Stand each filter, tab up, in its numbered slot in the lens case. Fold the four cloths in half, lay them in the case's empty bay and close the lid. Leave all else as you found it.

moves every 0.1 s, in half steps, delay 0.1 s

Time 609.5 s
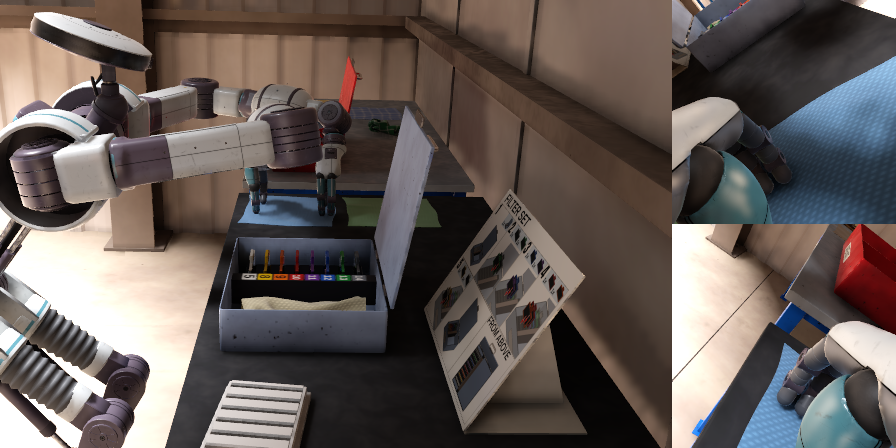C520 R452665756501600501497499600060t522518654i530598654m506598654e482587621 L499665755500600501496499600055t522479653i530404655m506404654e401606824

hold
Rt500499499 L500508502
Rm500499500
hold
Lm500498501
hold
Rt500502500i500499500m500498500 Lt500498500i500502500m500501501
Rt500503500i500498500m500499500 Lt500496499m500501500
Rt500509500i500495500m500498500 L502508500500500502500t500490498i500506499m500503499
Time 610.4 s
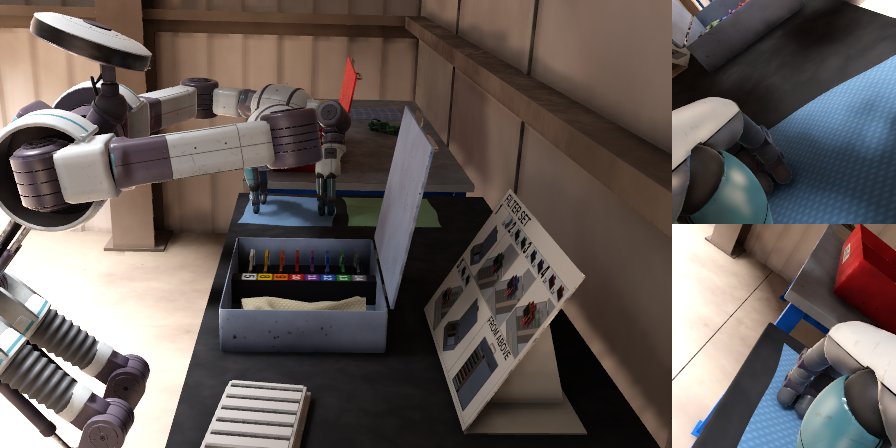C520 R452665756501600501497499600059t522518653i530598654m506597654e482587621 L499665755500600501496499600055t522480654i530405655m505404655e401606824

R500506500t500502500i500497500m500497500 Lt501483497i500510498m500506499
R500508500t500504500i500496500m500498500 Lt501482497i500512498m500507499
Rt501513498i500489499m500495499 Lt501488498m500507499
R500506498t502524495i500483497m500492498 Lt500496500i500504500m500507500
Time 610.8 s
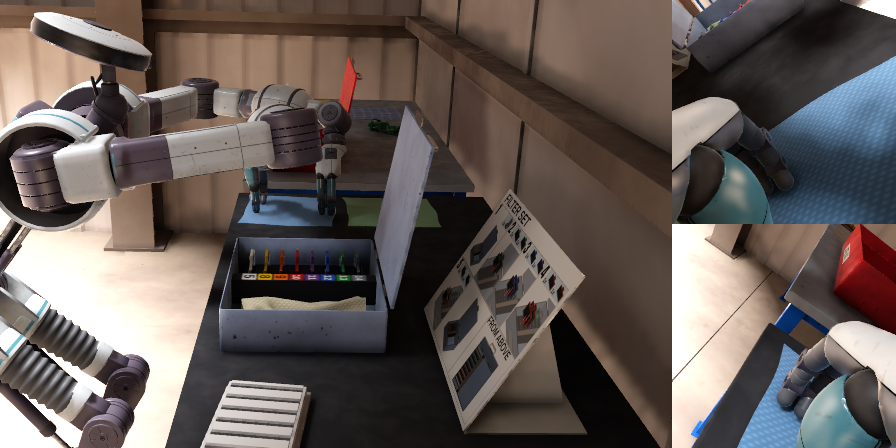C520 R452665756501600501497499600052t522524653i530597654m506595654e482587621 L499665754500600500496500600029t523462650i530417653m505408653e401607824

Rt502527493i500479496m500489497 L500506504t498514503i500492502m500501501
R502500502500500500500t501518495i500484497m500490498 L500502500500500500500
Rt500510498i500490499m500492500 L502502500m500501501
R500498502t500507499i500492499m500494500 Lt500506501
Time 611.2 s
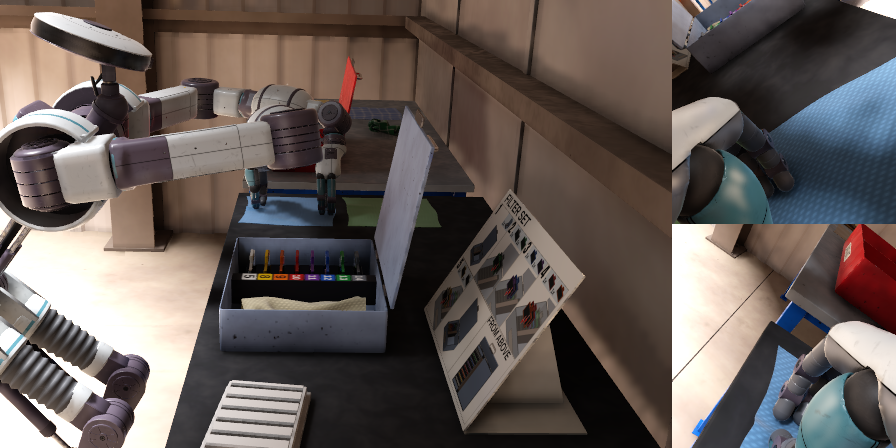C520 R452665756501600501497499600008t523551647i530576651m506583651e482587621 L499665754500600500497500600040t521470653i530411654m506410654e401607824

Rt501507499i500493499m500494500 Lt500505501
Rt501508498i500492498m500493499 L500504502t500505501
Rt500504500i500496500m500495500 Lt500504500m501500501
Rt500498502i500499501m500498501 Lt500504500
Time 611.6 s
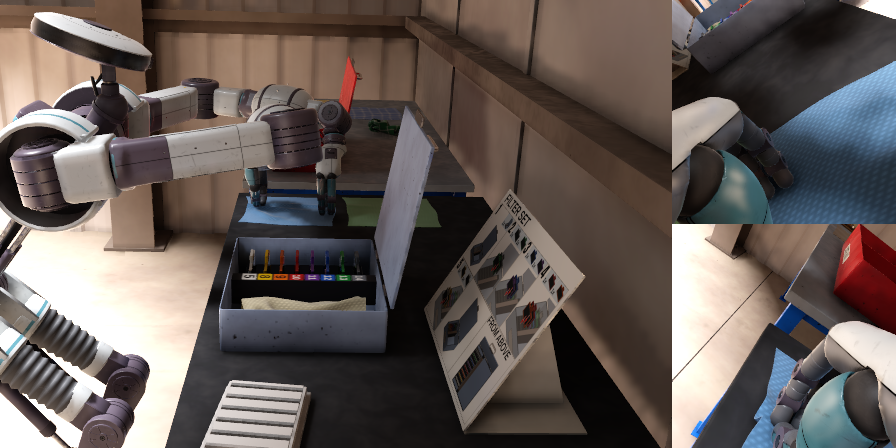C520 R452665756501600501497499600000t523556647i530569651m506574651e482587621 L499665754500600500497500600043t521473653i530410655m506410655e401607824

Rt499495503i500501501 Lt500504500
Rt500494503i500501501m500500501 Lt500501500
Rt500494503i500501501m500500501 Lt500498500
Rt500495502i500502501 Lm499500500
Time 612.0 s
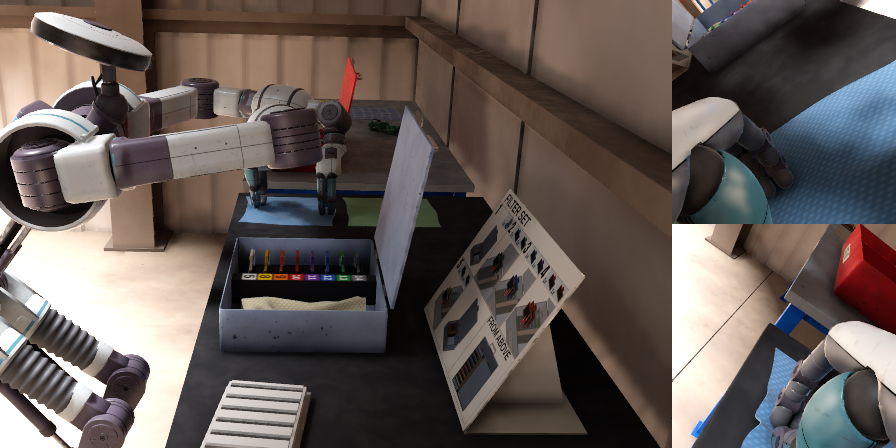C520 R452665756501600501497499600001t522551650i530571653m506574653e482587621 L499665754500600500496500600047t521477653i530410655m506410655e401607824

Rt499495502i500502501m500500501
Lm499500499
hold
Rt500498500
